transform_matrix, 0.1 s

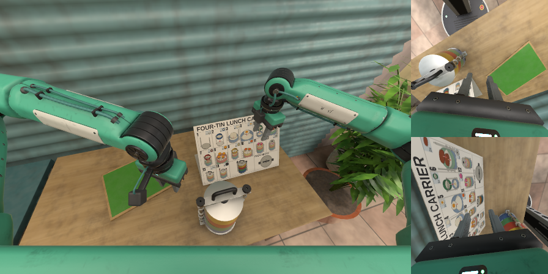R 547 -215 282, 0 0 -100, -93 -38 0, 43. L 325 102 302, 1 -1 -100, 37 93 0, 35. Base. Head 0 48. Camera 135 0 719, 67 0 -74, 0 -100 0
right matrix: 0.380 -0.925 -0.001 0.547 -0.925 -0.380 0.001 -0.215 -0.001 0.001 -1.000 0.282; gripper: 0.043
left matrix: -0.929 0.370 0.007 0.325 0.370 0.929 -0.005 0.102 -0.009 -0.002 -1.000 0.302; gripper: 0.035
base: 0.000 0.000 0.000
head: 0.000 0.836

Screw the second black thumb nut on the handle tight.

right matrix: 0.380 -0.925 -0.001 0.547 -0.925 -0.380 -0.001 -0.214 0.000 0.001 -1.000 0.282
left matrix: -0.930 0.367 0.006 0.341 0.367 0.930 -0.003 0.155 -0.007 -0.001 -1.000 0.311; gripper: 0.072
